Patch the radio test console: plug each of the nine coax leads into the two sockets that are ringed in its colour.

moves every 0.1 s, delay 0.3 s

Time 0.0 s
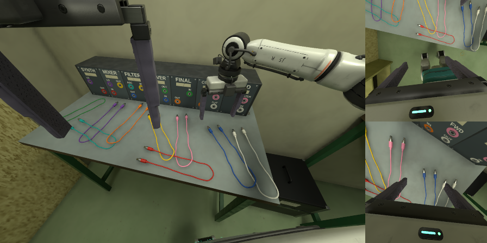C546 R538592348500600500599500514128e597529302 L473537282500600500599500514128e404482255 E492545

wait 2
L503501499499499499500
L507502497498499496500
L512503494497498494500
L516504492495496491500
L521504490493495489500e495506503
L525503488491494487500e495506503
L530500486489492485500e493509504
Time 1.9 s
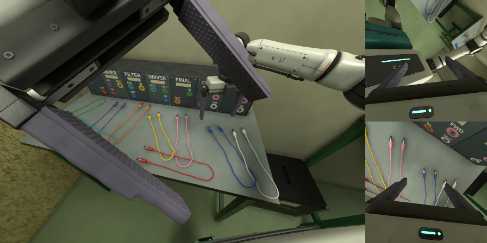C546 R538592348500600500599500514128e597529302 L514524267575557467558467575128e395496261 E492545

L508465544459474482500e487525502
L500473554457473483500e487524500
L493485561456473484500e488522499
L486501565455473486500
L479517565456473489500
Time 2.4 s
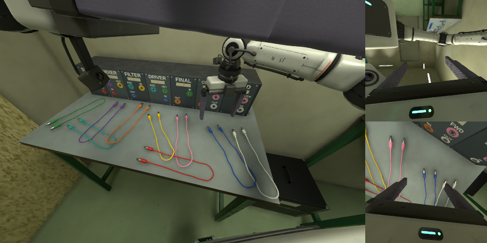C546 R538592348500600500599500514128e597529302 L523503285599506489510522597128e388507263 E492545

L475529560460474492500
L476538549467474497500e495510498
L477544538474475503500e498503499
L475549529479477508500e501499500
L467550525478476509500e500497499
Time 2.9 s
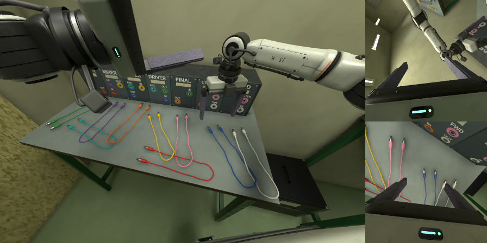C546 R538592348500600500599500514128e597529302 L513510319591496542482587546128e383518262 E492545

L452542528473471502500e497499496
L433528534467464489500e493503491
L419519534465459479500e489506486
L416516525467457475500e488507485
L419517513469457474500e490506486
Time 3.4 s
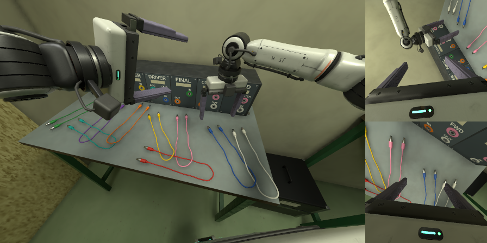C546 R538592348500600500599500514128e597529302 L492534335560530574470594486128e382519261 E492545

L425518502472459475500e491506486
L431518492474460477500e492506488
L437518483476462479500e492505487
L444516477479464481500e493504487
L451514473481466483500e493505487
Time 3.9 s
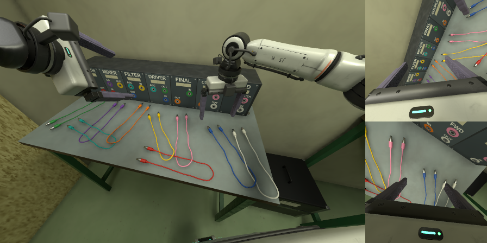C546 R538591348500600500599500514128e597529302 L449544342519560578546565439128e375523252 E492545

L458512470482469485500e495503489
L464510470484471487500e496504491
L470508470486474489500e497503492
L475506472487478491500e497502492
L479504474488481493500e497502493
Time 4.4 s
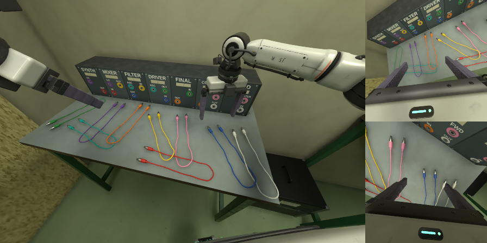C546 R538592348500600500599500514128e597529302 L422553327500583555593520469128e371526244 E492545

L483503477490483495500e498501495
L487502480492487496500e499502497
L490501485494490497500
L493501489496493498500
L496500493497496499500
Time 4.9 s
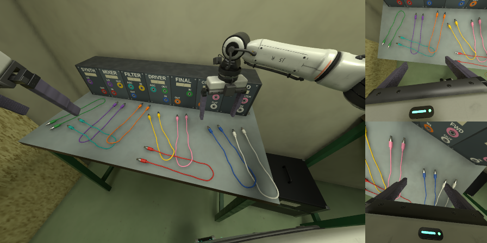C546 R538591348500600500599500514128e597529302 L410556313496594535600503505128e369528239 E492545

hold
L500500500
L500500500500500500500
hold
R500500500500500500460
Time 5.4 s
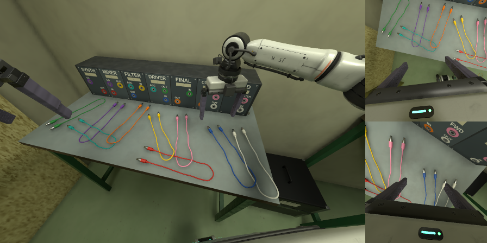C546 R538592348500600500599500514128e597529302 L407556308496596529599500514128e369529238 E492545

R510499498502501500460
R523499495506503501460
R536502492509505501500
R544507490511506501500
R542518491511506501460
R535530493511506501460
R523535496510505500460
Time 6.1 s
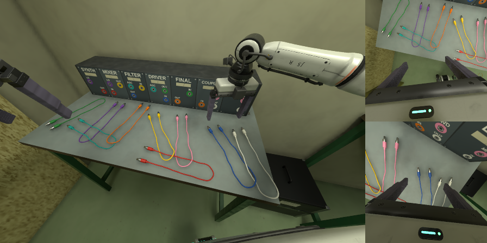C546 R548592346499600509600500510111e608530296 L407556308496596529599500514128e369529238 E492545

R511532499508504500460
R503527500504502500460
R500524500501501499478
R500519501
R500515500500500500500
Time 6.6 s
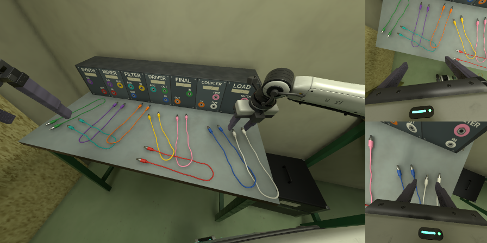C546 R564606344500596528600501499052e624537280 L407556308496596529599500514128e369529238 E492545

R500510500
hold
hold
hold
hold
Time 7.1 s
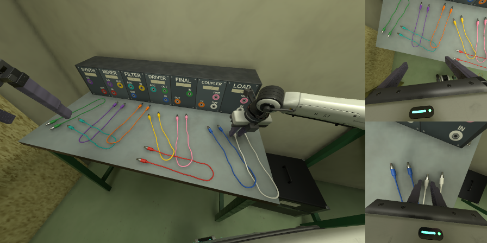C546 R564616344500596529600500499030e624540280 L407556308496596529599500514128e369529238 E492545

R500500500500500500470
hold
hold
hold
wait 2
R500496500
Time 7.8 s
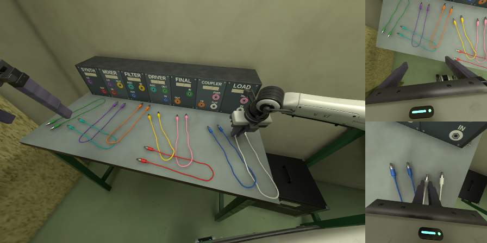C546 R564616344500596529600500499013e624540280 L407556308496596529599500514128e369529238 E492545

R499485500
R498472501500501500500e500488501
R494460503500503500500
R488456507500505500500
R477464513499506500500
